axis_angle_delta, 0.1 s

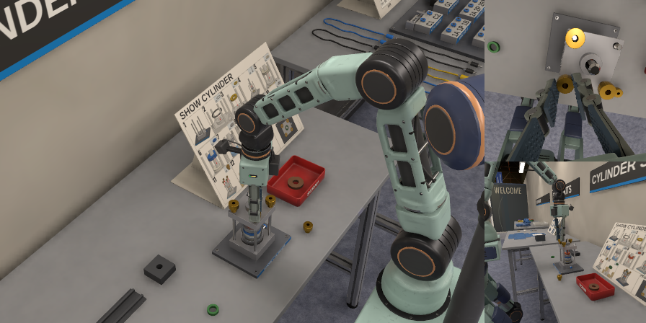R 428 -36 187, 0 0 -100, 40 -92 0, 23. Camera -104 858 1289, 40 -62 -67, -85 -53 -1

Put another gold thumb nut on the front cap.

position: -0.1 -0.1 -0.1; rotation: -0.02 0.01 -1.00 28.0; gripper: 1.4
